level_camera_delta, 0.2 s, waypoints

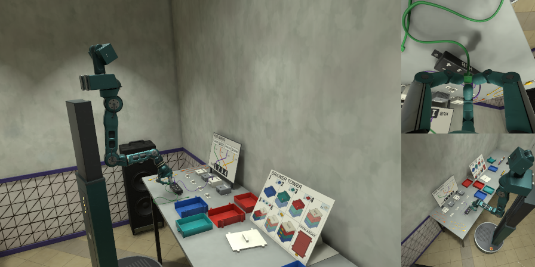R -265 752 1768, 16 91 38, -60 -22 77, 13, tips 0 -18 137, 15 9 137, -9 5 133. Base. Camera 825, -1 23 97, 100 6 0

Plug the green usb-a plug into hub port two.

R531492474508497495487t500505497i496494496m500500500 B500500500
